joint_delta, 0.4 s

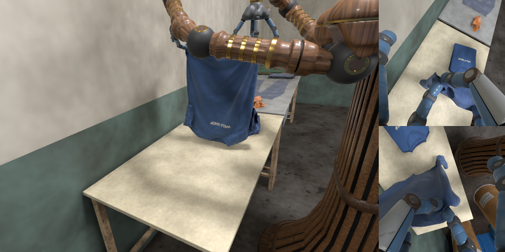R joints 61 116 -53 124 132 -102 -33, 430 -190 1444, 0 0 -100, -33 94 0, 0, tips 0 -11 175, 116 0 177, 1 8 173, -116 0 177. L joints 8 97 -62 60 103 -80 125, 811 -192 1444, 8 -67 -74, -37 -71 60, 0, tips 0 11 175, 116 0 176, 0 -9 173, -115 0 177. Torso joints 423. Base. Camera 219 1002 1492, 42 -82 -39, -90 -43 -6

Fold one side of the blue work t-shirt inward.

R424482472519471519572501t500517488i500500500m499476482r500500500 L528491492507512458483500t500482488i500500500m499524482r499500500 B500500500
